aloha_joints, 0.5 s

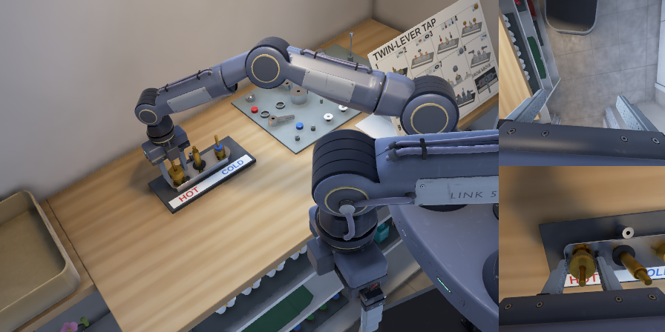R joints 32 63 2 36 -20 71 -131, 582 -536 63, 0 0 -100, -97 -25 0, 45. L joints -27 17 -3 85 -17 87 27, 427 127 382, 0 0 -100, 0 100 0, 110. Torso joints 571. Base. Camera 591 428 974, -15 -69 -71, -93 35 -14
[-0.478, 0.294, -0.044, 1.480, -0.304, 1.522, 0.474, 1.00, 0.562, 1.104, 0.038, 0.630, -0.348, 1.238, -2.285, 0.41, 0.571, 0.000, 0.000, 0.000]

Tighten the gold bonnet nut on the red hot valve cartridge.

[-0.478, 0.296, -0.044, 1.479, -0.304, 1.522, 0.473, 1.00, 0.550, 1.110, -0.003, 0.619, -0.308, 1.242, -2.002, 0.26, 0.571, 0.000, 0.000, 0.000]
